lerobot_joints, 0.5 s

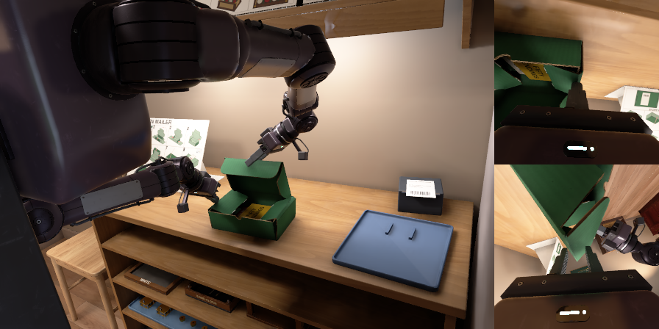R joints 82 17 -118 47 -26 58 64, 600 -17 999, -18 76 -62, -97 -3 24, 34. L joints -8 -8 -21 96 31 -45 -13, 524 95 890, 65 2 -76, -3 100 0, 0. Torso joints 866. Base. Camera -259 -533 1368, 79 50 -35, 49 -86 -12
{"right_j1.pos": 81.9, "right_j2.pos": 16.6, "right_j3.pos": -118.1, "right_j4.pos": 47.2, "right_j5.pos": -26.4, "right_j6.pos": 58.1, "right_j7.pos": 63.9, "right_grip.pos": 31, "left_j1.pos": -8.2, "left_j2.pos": -7.5, "left_j3.pos": -21.0, "left_j4.pos": 95.7, "left_j5.pos": 31.2, "left_j6.pos": -45.1, "left_j7.pos": -13.2, "left_grip.pos": 0, "t1.pos": 866.3, "forward.pos": 0.0, "left.pos": 0.0, "turn_left.pos": 0.0}

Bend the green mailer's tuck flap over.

{"right_j1.pos": 88.7, "right_j2.pos": 20.4, "right_j3.pos": -117.2, "right_j4.pos": 51.3, "right_j5.pos": -31.0, "right_j6.pos": 60.5, "right_j7.pos": 64.7, "right_grip.pos": 68, "left_j1.pos": -7.9, "left_j2.pos": -7.7, "left_j3.pos": -20.5, "left_j4.pos": 94.4, "left_j5.pos": 30.6, "left_j6.pos": -45.2, "left_j7.pos": -12.8, "left_grip.pos": 0, "t1.pos": 865.7, "forward.pos": 0.1, "left.pos": 0.1, "turn_left.pos": 0.0}
